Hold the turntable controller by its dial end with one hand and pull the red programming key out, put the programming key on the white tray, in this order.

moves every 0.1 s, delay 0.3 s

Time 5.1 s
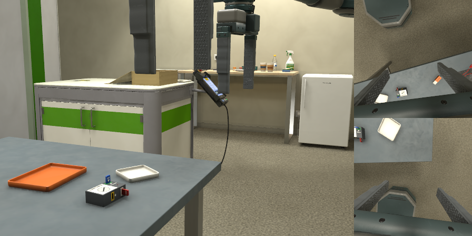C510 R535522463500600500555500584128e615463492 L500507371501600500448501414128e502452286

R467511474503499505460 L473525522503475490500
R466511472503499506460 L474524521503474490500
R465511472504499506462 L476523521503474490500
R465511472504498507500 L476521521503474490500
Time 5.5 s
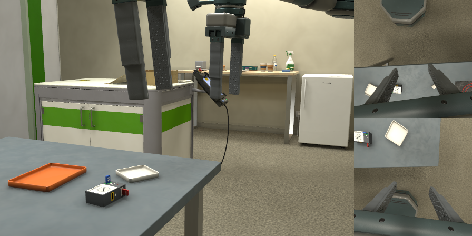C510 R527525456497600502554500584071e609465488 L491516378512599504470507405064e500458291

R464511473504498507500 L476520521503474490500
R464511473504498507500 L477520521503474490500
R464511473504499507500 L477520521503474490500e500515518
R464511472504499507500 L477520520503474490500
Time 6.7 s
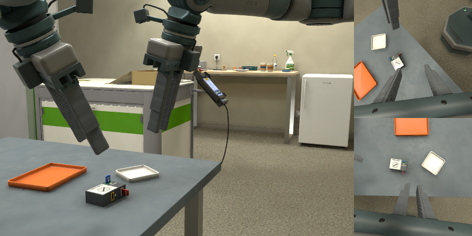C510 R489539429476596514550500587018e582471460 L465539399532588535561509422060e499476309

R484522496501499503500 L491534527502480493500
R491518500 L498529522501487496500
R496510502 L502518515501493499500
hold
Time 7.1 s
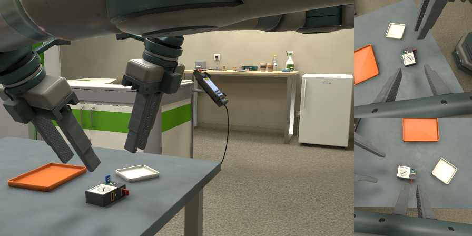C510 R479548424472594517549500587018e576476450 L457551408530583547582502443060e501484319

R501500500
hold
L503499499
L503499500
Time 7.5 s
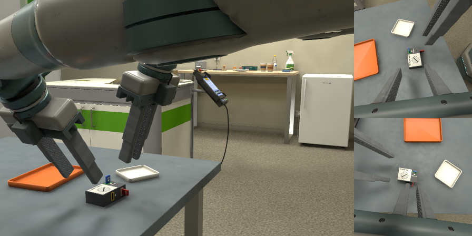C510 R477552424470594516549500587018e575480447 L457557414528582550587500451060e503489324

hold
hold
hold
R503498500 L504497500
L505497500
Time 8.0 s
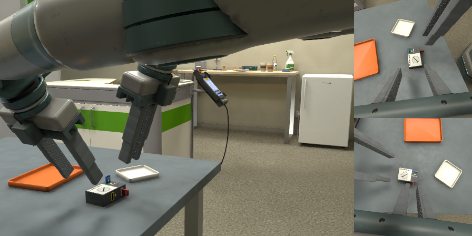C510 R477552424470594516549500587018e575480447 L457557413528582550587500451060e503490324

hold
hold
hold
R502500501 L504503502
R502503501 L507509505
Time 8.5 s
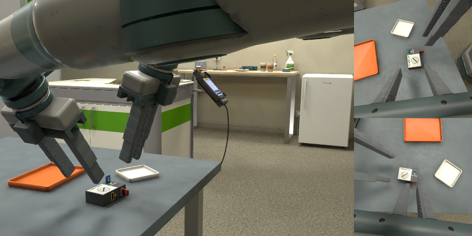C510 R477552424470594516549500587018e575480448 L458557413528582550587500451060e502489323

R502506501 L511518509500501500500
R502509500 L513524513
R502512500 L513525514
R502515500 L511522513
R503516500501501500500 L509517510500500500500
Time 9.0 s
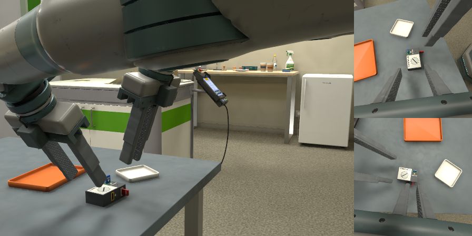C510 R477553424470594516549500587018e575480448 L459560415528582550587500451060e503491324

R503517500 L506512507
R503515500 L505506504
R502513500 L504502502500500500460
R502509500 L503500500500500500460
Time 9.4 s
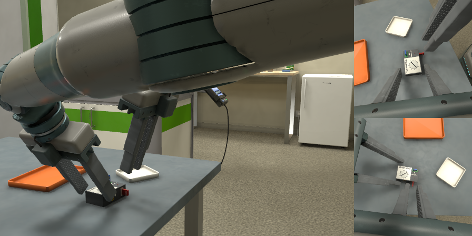C510 R478558424470594517549500587018e575483447 L462568419529582550587500450060e505496329

R502506500 L502499500500500500460
L502499499500500500490
L502499499499500501490
L503499500500500501490
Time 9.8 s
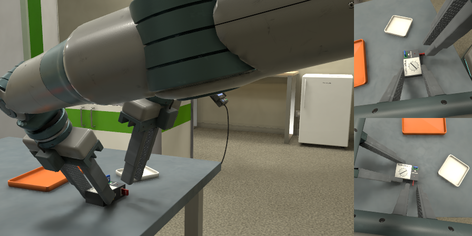C510 R478563424471594518550499587018e575486446 L463570421529582550587500450044e506497331

hold
L503499499500500500500
hold
hold
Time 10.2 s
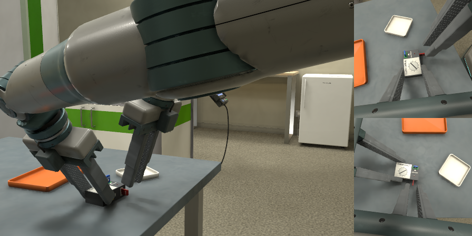C510 R478564424471594518550499587018e575486446 L463570421529582550587500450044e506497331

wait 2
R500503501499500501500
R498508501
R497512503
R497513502
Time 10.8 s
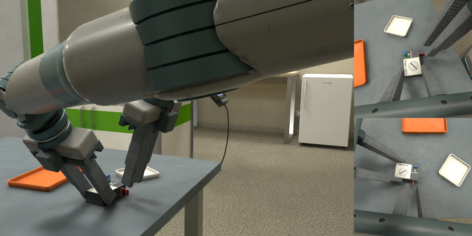C510 R478564424471594518550499587018e575486446 L463570421529582550587500450044e506497330

R497511502
R498510502
hold
hold
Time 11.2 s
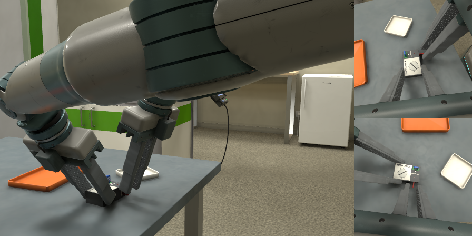C510 R476568425470594517550500587018e575489445 L463570421529582550587500450044e506497330

hold
R501499500500500500482
hold
hold
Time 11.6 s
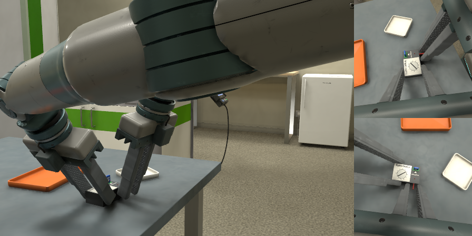C510 R476570425470594517550500587018e575490444 L463570421529582550587500450044e506497330

R502499500
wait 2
R504499499
R507499497
R509499496
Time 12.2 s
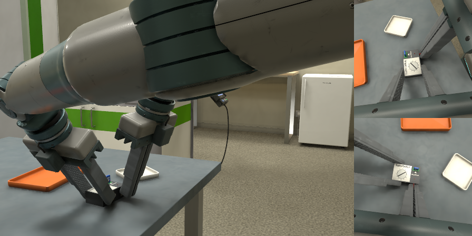C510 R476570425470594517550500587002e574490443 L463570421529582550587500450044e506497330

R511499495
R513499494
R513499494
R510499496
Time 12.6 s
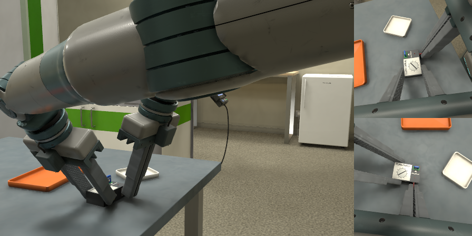C510 R477570425470594517550500587002e575490445 L463570420530582550586500449044e506497330

hold
hold
hold
R502491499 L502498500499499500519
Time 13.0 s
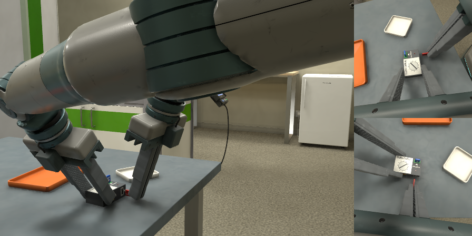C510 R480570423470594517550500587002e576490447 L463570421529582550587500450044e506497330

R503482500
R505469508 L502498500
R505463520 L502497499
R503469537 L501493496
R500481551 L499487493
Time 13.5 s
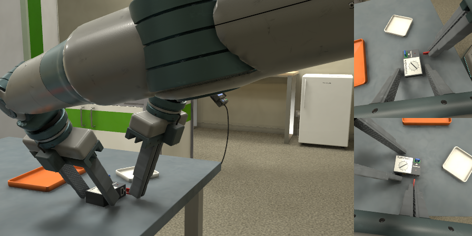C510 R481568422470594517550500587002e576489448 L463570421529582550587499450063e506497331

R497492561 L495477487
R496498565 L492468483
R496506562 L490458479
R497515556 L490453478
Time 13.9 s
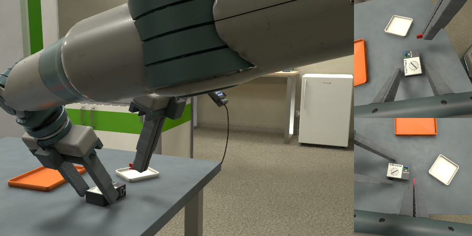C510 R481558433470594517550500587002e579483455 L462569420529582550587499451063e505496329

R499525540 L491451480
R500530524 L493454483
R501527511 L495463488500501500500
R501520503 L498474491
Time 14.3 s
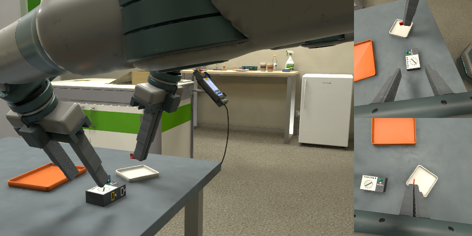C510 R479560454471594516550500587002e582484460 L459557413528582550587500451063e502490322

R501510501 L500485495
hold
L502497500
hold
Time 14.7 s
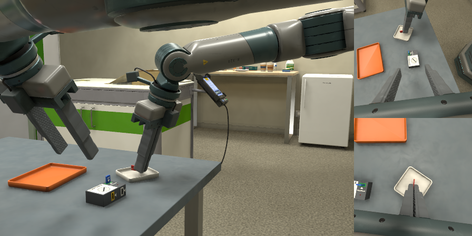C510 R479570460470594517550500587002e583490459 L456544409528582550587500450063e501483318

hold
R502499499500500500520
hold
hold
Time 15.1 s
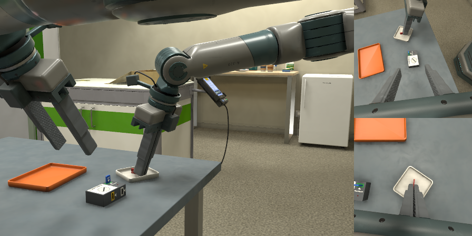C510 R479571460470594517550500587002e582490458 L456542408529582549587500450063e500482317

R502498500
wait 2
R502497500
R503491500
R503482500
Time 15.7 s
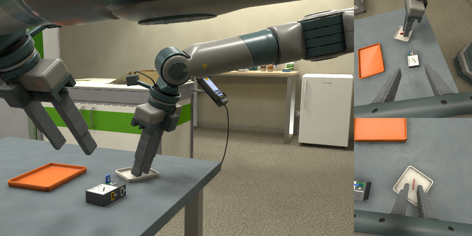C510 R479571460470594517550500587022e582490458 L456542408529582549587500450063e500482318

R505467499
R507455498
R509446497
R510446495
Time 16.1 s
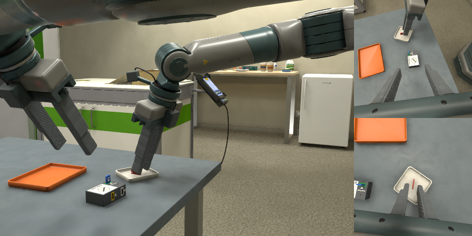C510 R479568460470594517550500587022e583489459 L456542408529582549587500450063e500482318

R509454496
R508466496
R506481498
hold
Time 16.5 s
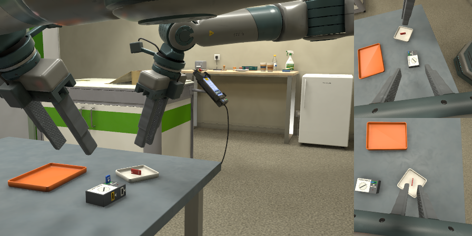C510 R481551459470594517550500587022e585480464 L456542408529582549587500450063e500482318

hold
hold
hold
hold
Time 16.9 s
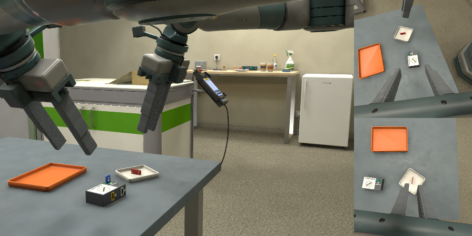C510 R483544458470594517550500587022e586475466 L456542408529582549587500450063e500482318

hold
hold
hold
hold
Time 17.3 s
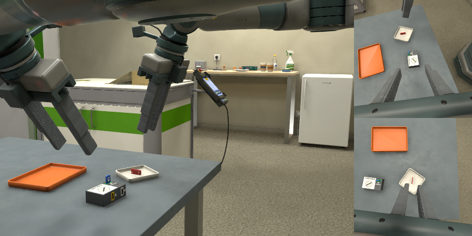C510 R483544458470594517550500587022e586474466 L456542408529582549587500450063e500482318

hold
hold
hold
hold
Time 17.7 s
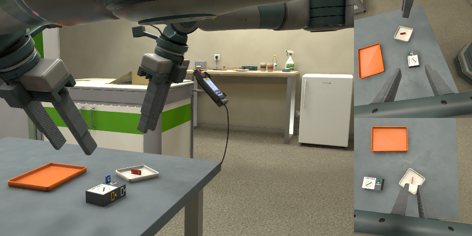C510 R483544458470594517550500587022e586474466 L456542408529582549587500450063e500482318

done
